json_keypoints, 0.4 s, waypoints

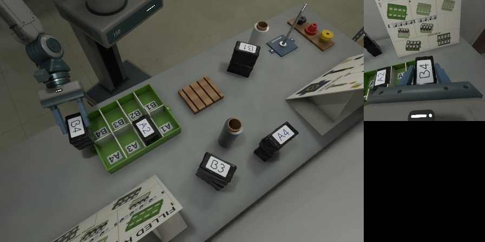R 396 -433 166, 72 -41 -56, -49 -87 0, 53. Camera 792 -460 741, -26 37 -89, 78 62 3
{"arm": {"points": [309.2, -384.3, 232.4, 414.0, -401.4, 165.6, 378.3, -464.9, 165.6]}}

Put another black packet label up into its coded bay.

{"arm": {"points": [274.3, -350.4, 214.5, 378.7, -351.9, 147.8, 359.5, -410.1, 147.4]}}
